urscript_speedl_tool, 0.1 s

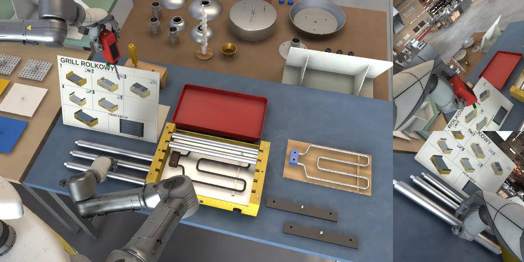R -396 1257 631, 4 99 15, 25 -15 96, 19, tips 16 34 134, 25 69 135, 7 69 135, -11 68 131. L -315 814 869, 0 100 0, -61 0 -79, 36, tips 14 -24 134, 25 -76 135, 6 -76 135, -11 -47 60. Base. Camera 1280, -3 84 54, 100 4 0

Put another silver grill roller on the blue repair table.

speedl(in_tool([0.004, 0.000, 0.006, 0.00, 0.00, 0.00]), a=5) # right
rq_move(240) # right
set_thumb([-0.005, -0.102, 0.035]) # right
set_index([0.004, 0.063, 0.019]) # right
set_middle([0.001, 0.030, 0.010]) # right
set_ring([0.000, 0.020, 0.005]) # right
speedl(in_tool([0.000, 0.000, 0.000, 0.00, 0.00, 0.00]), a=5) # left
rq_move(204) # left
set_thumb([0.000, -0.010, -0.010]) # left
set_index([0.000, 0.000, 0.000]) # left
set_middle([0.000, 0.000, 0.000]) # left
set_ring([0.000, 0.000, 0.000]) # left
set_base([0.000, 0.000, 0.00])
